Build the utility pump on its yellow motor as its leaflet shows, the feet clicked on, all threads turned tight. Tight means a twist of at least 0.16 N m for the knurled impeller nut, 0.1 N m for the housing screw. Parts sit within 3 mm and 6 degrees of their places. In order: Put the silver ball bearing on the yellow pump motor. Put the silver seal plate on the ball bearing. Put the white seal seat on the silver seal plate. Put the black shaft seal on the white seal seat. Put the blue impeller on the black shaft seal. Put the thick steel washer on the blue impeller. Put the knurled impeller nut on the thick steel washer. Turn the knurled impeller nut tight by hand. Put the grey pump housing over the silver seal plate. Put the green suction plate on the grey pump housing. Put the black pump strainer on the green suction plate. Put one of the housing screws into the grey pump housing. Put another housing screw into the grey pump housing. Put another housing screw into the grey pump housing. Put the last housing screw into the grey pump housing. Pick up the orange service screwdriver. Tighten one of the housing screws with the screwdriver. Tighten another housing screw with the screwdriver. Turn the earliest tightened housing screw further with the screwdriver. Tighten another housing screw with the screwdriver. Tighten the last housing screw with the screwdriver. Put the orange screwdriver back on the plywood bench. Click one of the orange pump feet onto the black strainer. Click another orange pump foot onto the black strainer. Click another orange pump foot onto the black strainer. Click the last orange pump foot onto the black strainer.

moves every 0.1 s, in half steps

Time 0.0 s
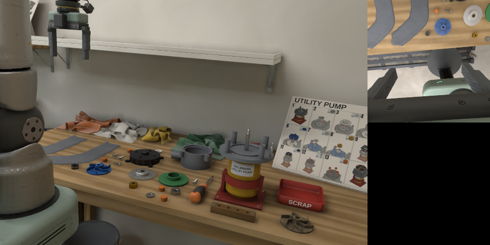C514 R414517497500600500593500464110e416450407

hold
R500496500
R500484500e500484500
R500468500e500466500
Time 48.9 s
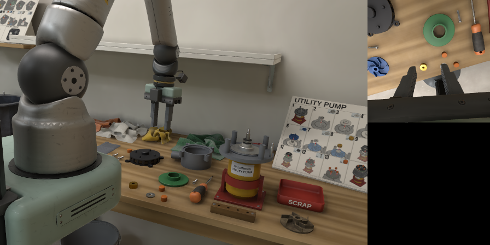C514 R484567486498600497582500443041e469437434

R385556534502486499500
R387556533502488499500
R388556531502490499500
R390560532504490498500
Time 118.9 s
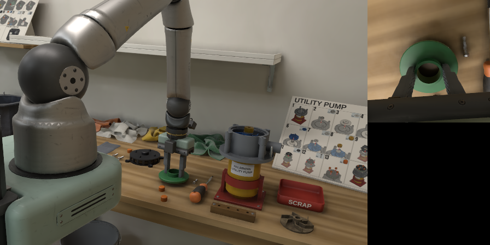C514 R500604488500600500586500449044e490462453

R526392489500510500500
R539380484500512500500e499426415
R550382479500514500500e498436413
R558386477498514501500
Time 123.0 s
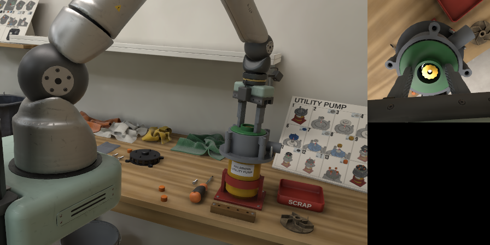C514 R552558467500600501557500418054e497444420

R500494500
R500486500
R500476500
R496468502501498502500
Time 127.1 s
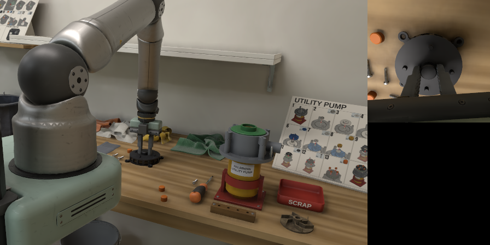C514 R471605530499600500598501480027e474477471

hold
hold
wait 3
R500480500
R504458498
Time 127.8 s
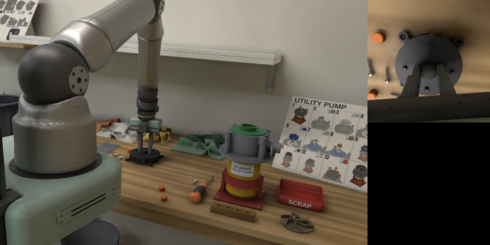C514 R472602530499600500598501480026e474476471

R517428489
R531404477
R545396466
R554400456e527430430
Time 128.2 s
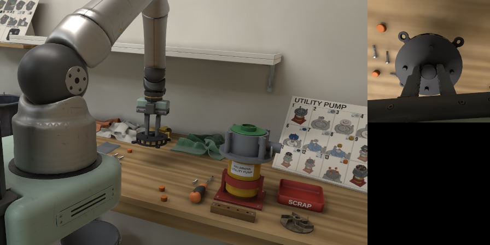C514 R479582524499600500598501480026e476462461

R565406451e530436426
R570410448e523442427
R571416446e517448428
R573418445e513452428
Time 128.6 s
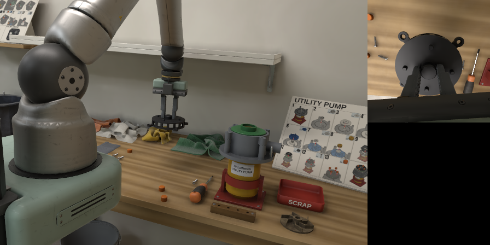C514 R494562512499600500598501480026e481449444

R575420444e511458429
R575424441
R577426440500498500500
R580426441
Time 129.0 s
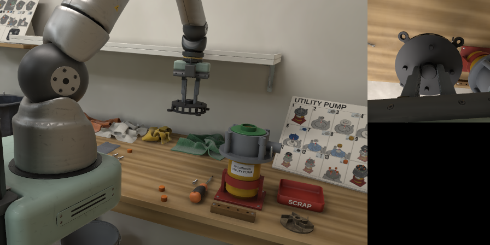C514 R511545499499600500598501481026e483440429

R582428440
R581432438
R583438435
R588444435
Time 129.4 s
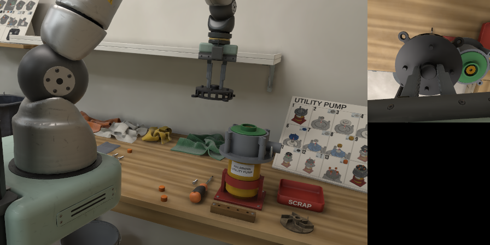C514 R529531485499600500598501481026e483435418

R591458431
R592478430
R584520436
R569560446497500499500
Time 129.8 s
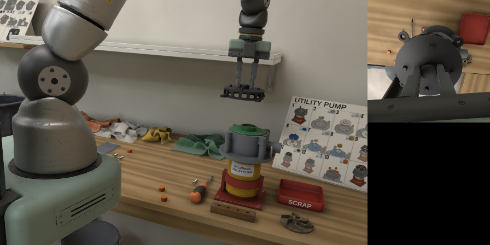C514 R548530470499600500598501481026e488436412

R543578466
R520578485
R504558495
R500536500e518510500
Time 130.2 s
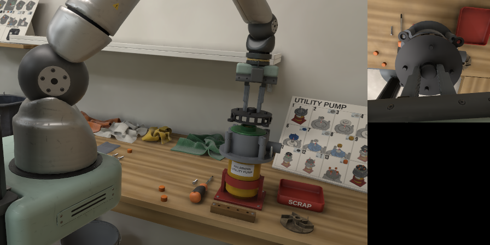C514 R552545467499600499598500481026e495441413

R498514501e512506496
R500504500e504502498
hold
hold
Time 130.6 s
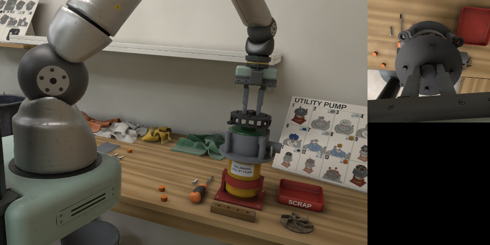C514 R552546467499600499598500481026e497442413

R499504498502500499500
R497508499
R497514499
R498518501
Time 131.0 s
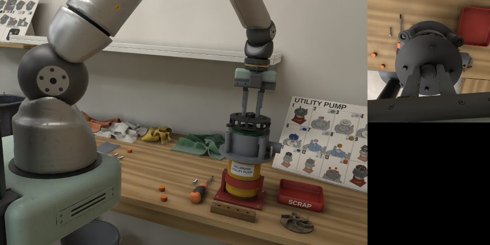C514 R552549467500600500598500481026e497442413

R500518500
R500516500
R500514500
R500510500
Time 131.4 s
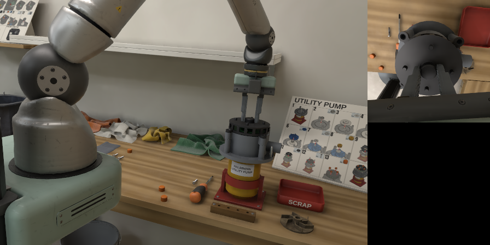C514 R552552467500600500598500481026e498443414

R499506498
hold
hold
R500500500
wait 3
R500500500500500500510
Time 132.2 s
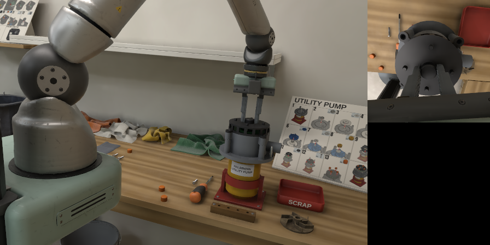C514 R552552467500600500598500481026e498443414

hold
hold
hold
hold
R500484500502500499500
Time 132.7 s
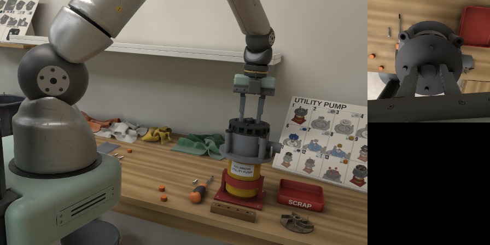C514 R552552467500600500598500481036e498443414

R496464502504502498500
R469452514509506495500
R432450530516508492500
R403478543523512488500
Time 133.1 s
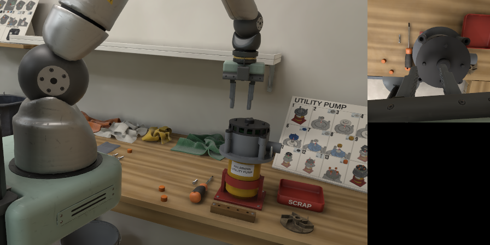C514 R542542472505599509597497477036e489437411

R393518546527516486487
R404560545531518486500
R421588538535518484500
R443608529537518485500
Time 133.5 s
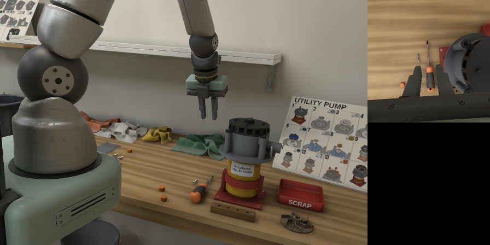C514 R522557481519593531592494462023e479432413

R459618525538516487500
R476622519537514490500
R487624514533514490500
R495616507527512491500
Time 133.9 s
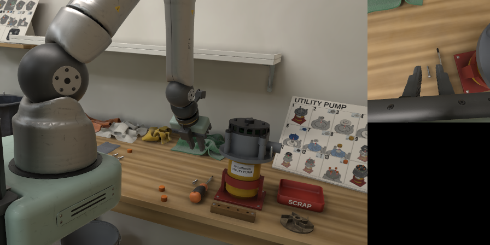C514 R517583484530581551587498451023e488445433

R498602505521508494500
R502574504516506496500
R501546502510504497500
R498522501
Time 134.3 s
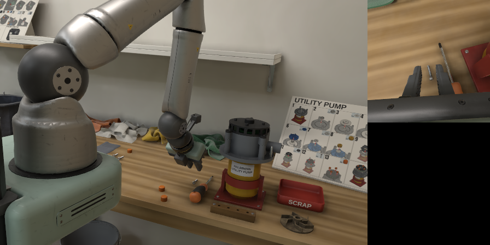C514 R517597485535574557585501448023e500463445

R500508500
hold
hold
R501516502498488501500
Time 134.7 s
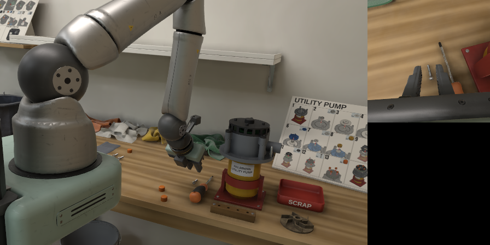C514 R517598485534574558586501449023e500464445

R501534502498476501500
R503542501500474500500
R503540501500478500500
R503532501499488498500
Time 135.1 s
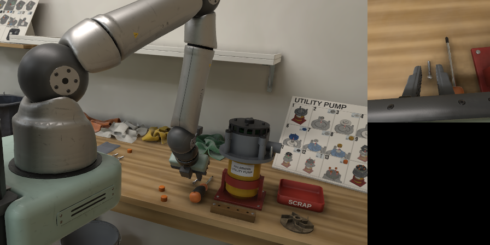C514 R517606486524574562593500463023e508472444

R500524500
R498512501
hold
R502500499
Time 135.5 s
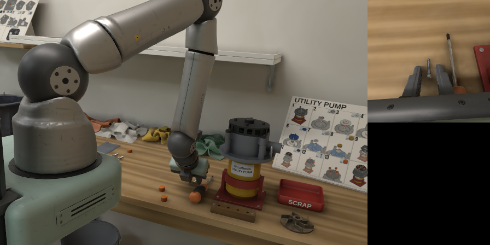C514 R518609486524574562594500465023e509475445

R500500500500500500477
hold
hold
hold
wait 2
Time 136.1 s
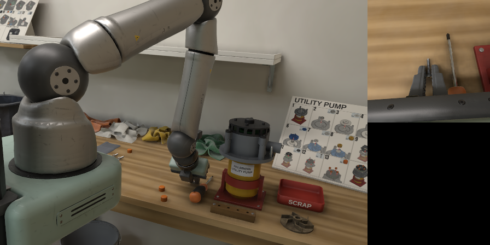C514 R517609486524575562594500465010e509475445

R500490500
R499480498501500502500
R492466488501504506500
R485452479505510513500
